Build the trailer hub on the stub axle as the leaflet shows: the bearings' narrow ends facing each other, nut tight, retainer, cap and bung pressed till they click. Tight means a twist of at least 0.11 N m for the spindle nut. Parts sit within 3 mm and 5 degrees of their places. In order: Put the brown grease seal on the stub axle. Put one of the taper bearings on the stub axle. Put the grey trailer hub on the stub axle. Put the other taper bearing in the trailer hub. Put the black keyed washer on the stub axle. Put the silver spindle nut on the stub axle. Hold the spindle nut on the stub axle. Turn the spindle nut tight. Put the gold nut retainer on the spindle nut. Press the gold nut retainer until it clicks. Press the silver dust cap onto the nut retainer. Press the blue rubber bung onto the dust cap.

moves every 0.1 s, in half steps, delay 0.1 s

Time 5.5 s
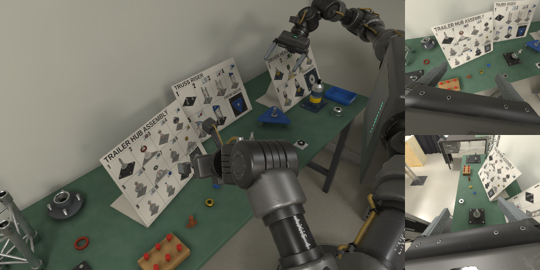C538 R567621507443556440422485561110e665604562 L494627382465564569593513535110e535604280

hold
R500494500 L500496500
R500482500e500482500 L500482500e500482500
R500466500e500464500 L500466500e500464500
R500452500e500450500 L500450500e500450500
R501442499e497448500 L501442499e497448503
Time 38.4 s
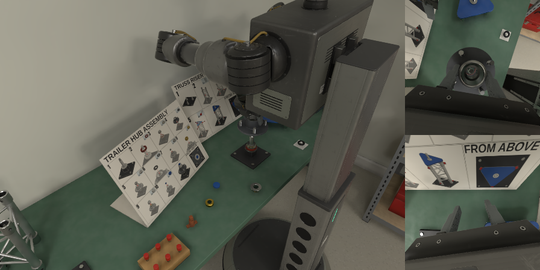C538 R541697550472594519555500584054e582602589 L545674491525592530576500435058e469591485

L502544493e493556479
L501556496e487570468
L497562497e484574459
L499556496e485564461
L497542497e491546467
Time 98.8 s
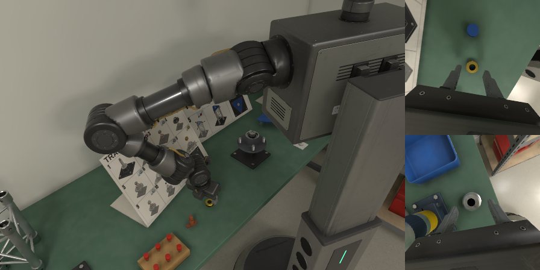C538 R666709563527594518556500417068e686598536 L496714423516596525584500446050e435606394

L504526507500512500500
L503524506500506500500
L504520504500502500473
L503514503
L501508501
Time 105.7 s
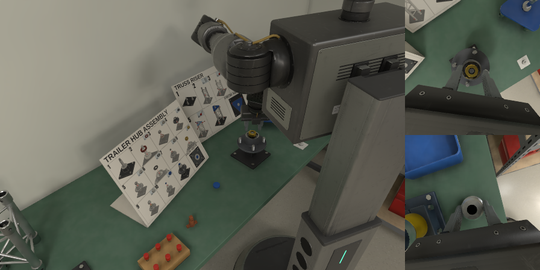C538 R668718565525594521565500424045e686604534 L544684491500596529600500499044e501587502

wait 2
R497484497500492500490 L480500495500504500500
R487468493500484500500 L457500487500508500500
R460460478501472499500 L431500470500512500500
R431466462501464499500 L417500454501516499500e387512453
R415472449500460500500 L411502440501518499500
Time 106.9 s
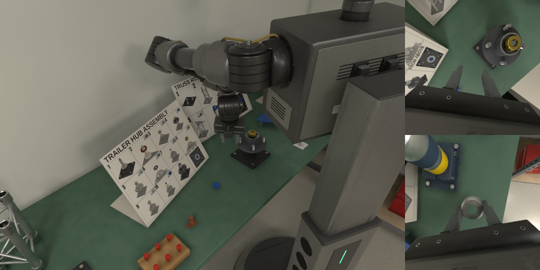C538 R644707552514594531592500460045e680599538 L518686471507596529598500478044e458598476

R423478454500466500500 L462552430501516499500
R424478455499464501500 L465556433501516499500
R425478453499464501500e435496516 L465558436501516501500
R421478452500462500500 L468558438503518500500
R414478451500460500500 L472554445503516500500
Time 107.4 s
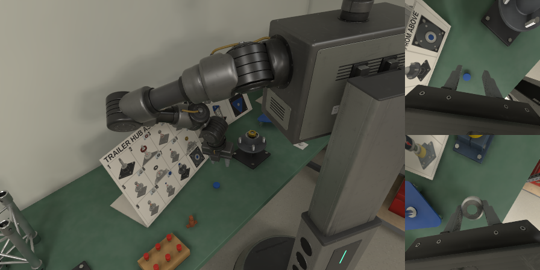C538 R624702540503594533600500490045e667599542 L508699453510596527594500465047e437615421

R410478447499458499500 L475542459503512500500
R410476444499458499500 L485528475501508499500
R411476445500458500500 L495516487
R413476447500458500500e402492498
R413476447500458500500e402486495 L503502500501500499500
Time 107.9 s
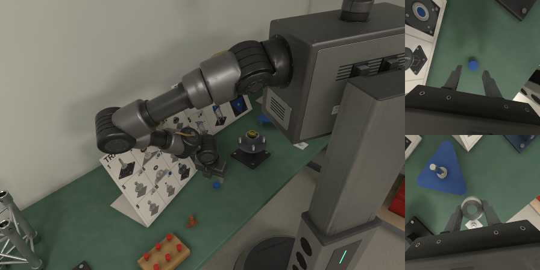C538 R603696527492594532597500525045e645599544 L502709443512596526590500457047e437614402

R411474445500460500500
R410474444500460500500
R413476444500458500500
R413476444499458501500
R413476444499458501500
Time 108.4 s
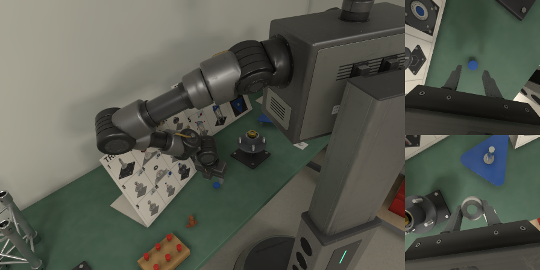C538 R581690513481594527582499558045e622597542 L503709443513596526590500457047e437614402

R413474444500458500500
R413474444500458500500
R411474442499460501500e436482472
R414476442499460501500
R418476447500460503500
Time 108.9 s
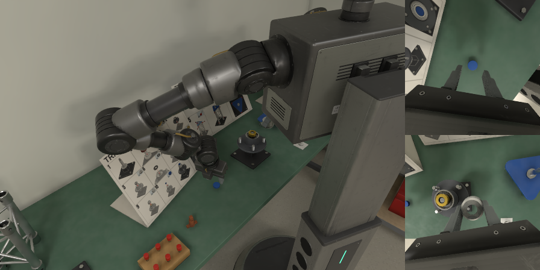C538 R559684499473594519556500583045e605594536 L503709443513596526590500457047e437614402

R433484455501466501500
R454498470500478500500
R474510484500488500500
R491510495
R499506499
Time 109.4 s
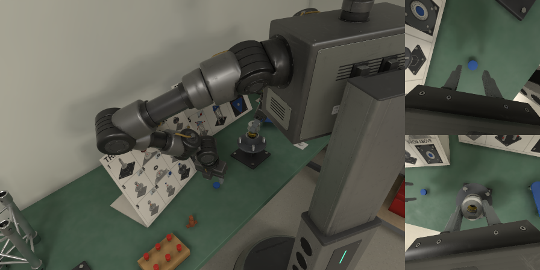C538 R544682490469594512535500594045e595593530 L503709443513596526590500457047e437614402

hold
hold
hold
R501510501
R502522504
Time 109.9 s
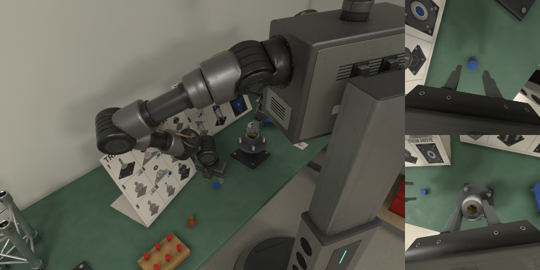C538 R544683489469594512534500594045e595594530 L503709443513596526590500457047e437614402

R502530504
R500528503
R499526501
R499524499
R500520500
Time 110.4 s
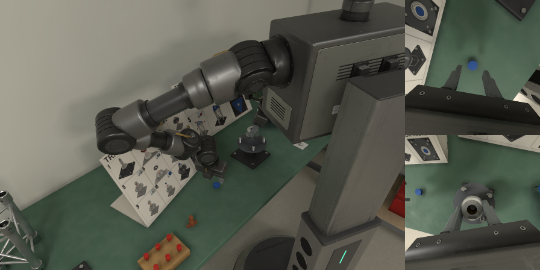C538 R543690490469594512534500594045e597599530 L503709443513596526590500457047e437614402

R500520500
hold
hold
hold
R500508500
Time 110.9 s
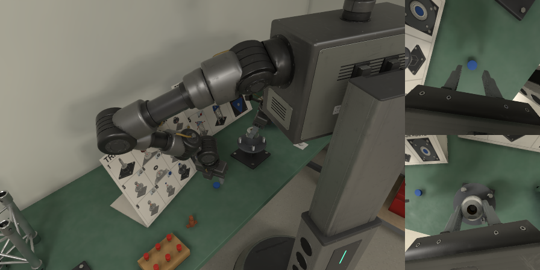C538 R543690490468594512535500594045e597601530 L503709443513596527590500457047e437614402

R501498501
R503496500
hold
R501496499
hold
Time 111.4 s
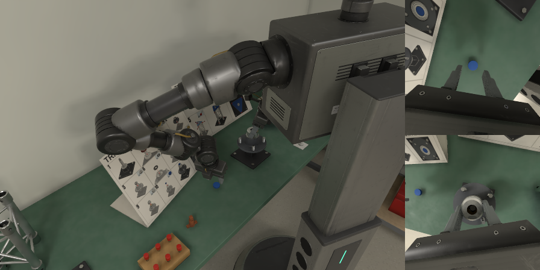C538 R543690490468594512534500594045e597600530 L503709443513596526590500457047e437614402

hold
R501496499499500499514 L504514504
L507530507e507522518
L509538508
R501496501 L506536508
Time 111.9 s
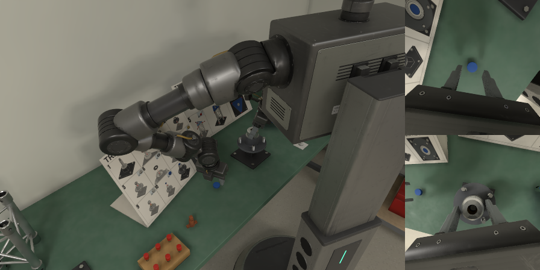C538 R543690490469594511535500594059e597600530 L504713444513596526590500457047e437616403

R500482500 L506528508
R500464500 L504522507500500500470
R500456500 L503514503
R500462500 L500508500
R500476500
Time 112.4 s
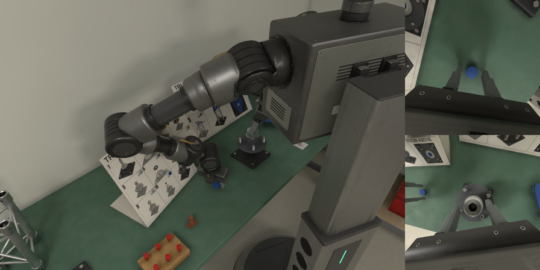C538 R543683490469594511534500594059e596595530 L504719446513596526590500457036e439621406

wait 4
L500500500500500500490
R501500499
hold
hold
R513500515500504500500 L502478504
R528500532501510501500 L505456513500498500500
